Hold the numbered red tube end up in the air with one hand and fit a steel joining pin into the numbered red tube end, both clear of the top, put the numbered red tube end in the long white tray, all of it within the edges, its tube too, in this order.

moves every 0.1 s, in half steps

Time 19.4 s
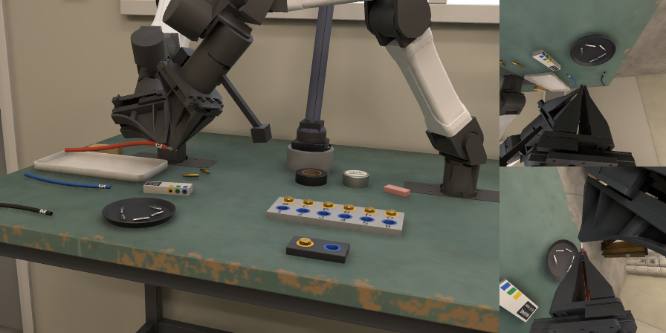C516 R469548455502550413471417452006 L473551451442578525447488416003

hold
hold
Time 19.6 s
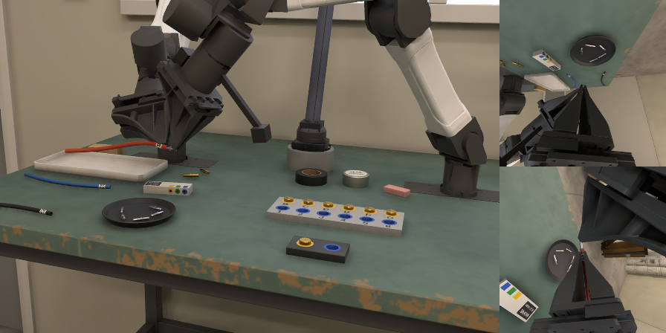C516 R469548455502550413471417452007 L473551451442578525447488416003

hold
hold
hold
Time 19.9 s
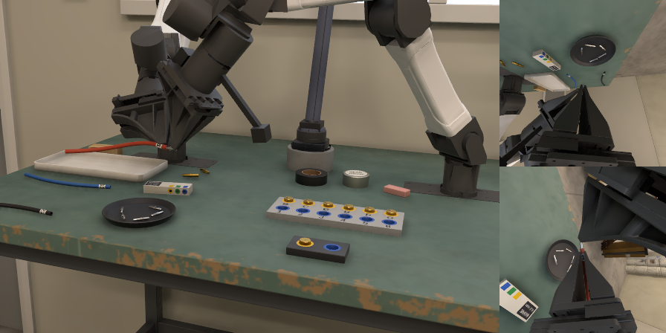C516 R469548455502550413471417452007 L473551451442578525447488416003

R544462497485476489507 L432462562508524531507
R548458497483472489500 L424458570508528535500
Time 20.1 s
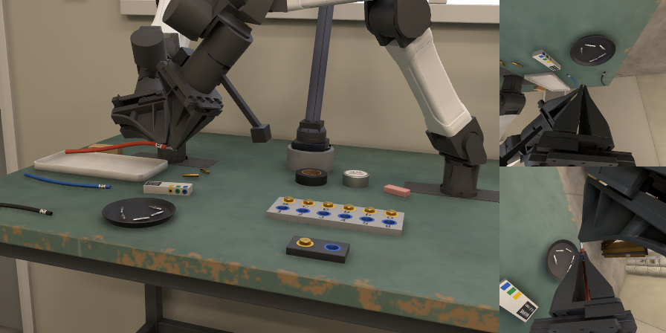C516 R468548455502549413470417452007 L473551451442577526447488416003

R556456497483470489500 L422454576510530537500
R560458499485470489500 L428456574510528535500
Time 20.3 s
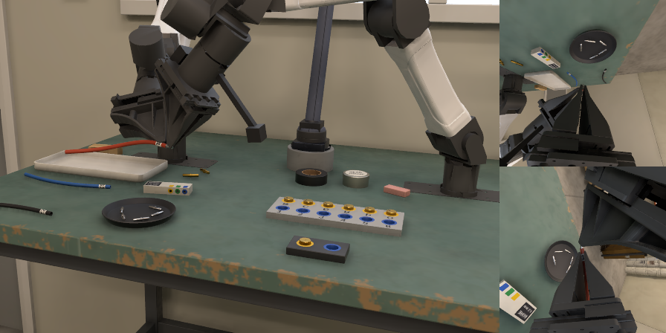C516 R469547454504548413471417453007 L472550452441576527445487417003

R560458499485470489500
L430456572
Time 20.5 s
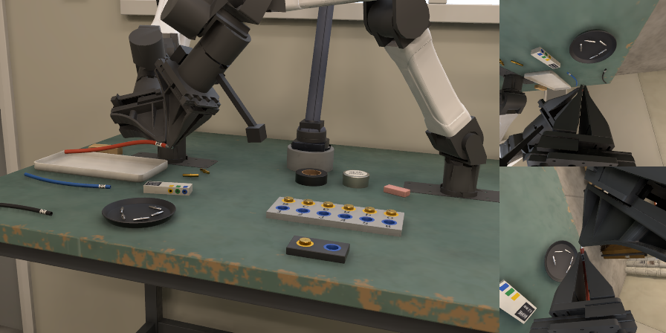C516 R469547454504548413471417453006 L472550452441576527445487417003

hold
hold
R542474500490478491500 L445470553509518525500
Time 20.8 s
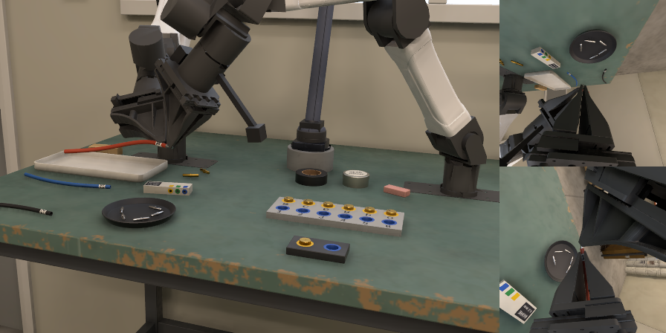C516 R469547454504548413471417453006 L472550451441576527446487417003

R524488503494486496500 L464482532505510516500
R512494503496492498500 L481494519504506508500
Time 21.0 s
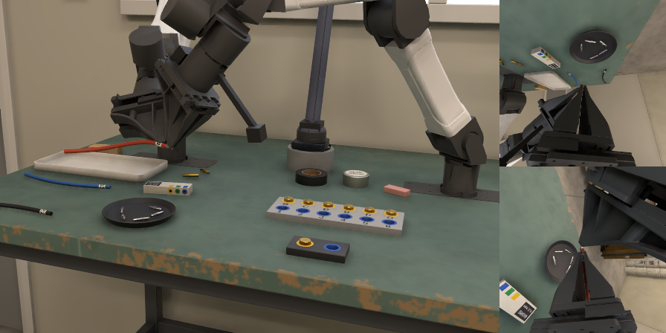C516 R468548455503549413471417453006 L472550451441577526446487417003

R502500504500498498500 L498508506500502500500
R498504504500500500500 L504510500500500496500
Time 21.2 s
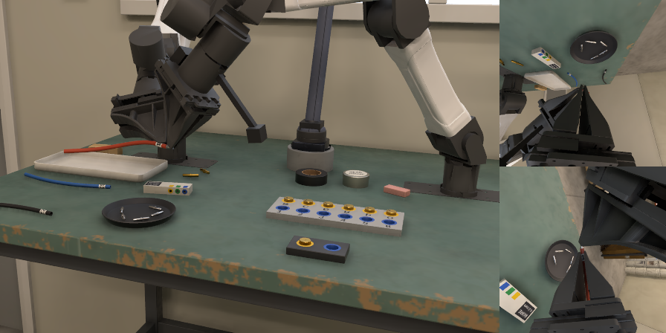C516 R468548455502549413471417452006 L472551451442577526446488417003

R500504502500500500500 L508510496500498496500
R506498500498498498500 L500504504500500498500
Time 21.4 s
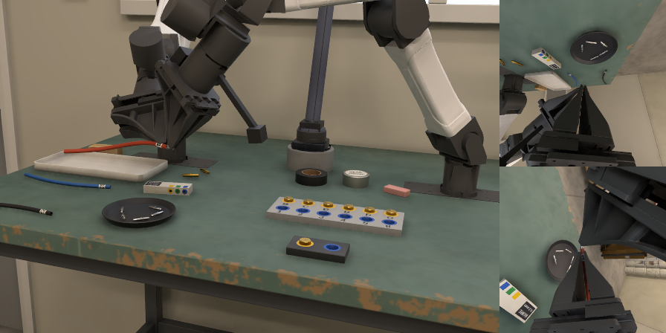C516 R468548455502549413471417452006 L472551451442577526446488416003

R510492499496496498500 L491500514500504502500
R508492498 L491498510
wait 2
R518484497494492496500 L479490521504508508500
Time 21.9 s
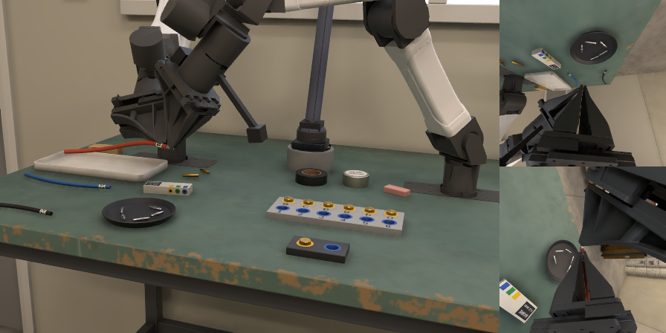C516 R468548455503549413471417452006 L472551451442577526446487417003

R526478498492488494500 L466482532505512514500
R534474498490484493500 L458476542507514518500
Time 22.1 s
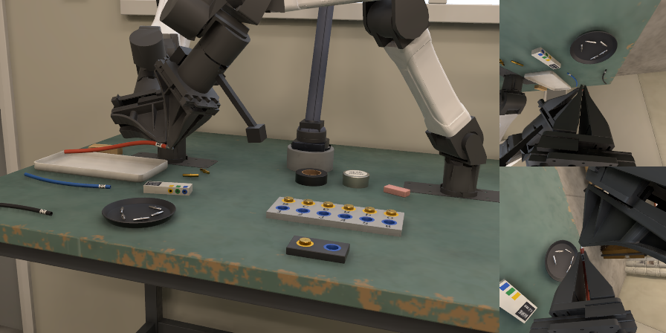C516 R469548455503548413471417453006 L472550452442577526446487417003

R538472498490482491500 L453472547507516520500
R528482500492486494500 L466482536505512516500
R516492501496492496500 L481492523503508510500
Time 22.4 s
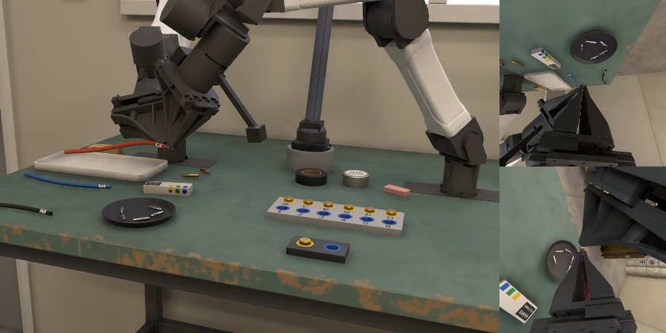C516 R469548455503549413471417453006 L472551451442577526446487417003

R510496503498494498500 L489498515502506504500
R506496500498496498500 L494500508502502502500
